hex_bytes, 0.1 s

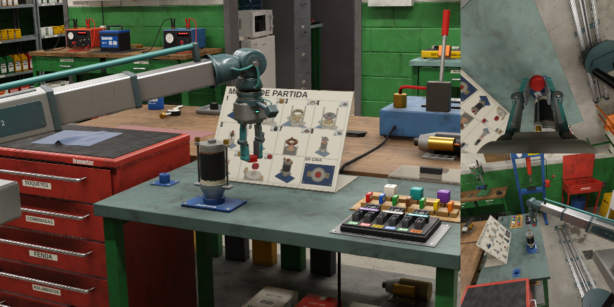R 39 434 1877, 0 100 0, -82 0 -57, 28. Base. Camera 1480, -1 22 97, 100 3 0

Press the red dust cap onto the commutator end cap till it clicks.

70282E78F7F57FA897FFF800800800
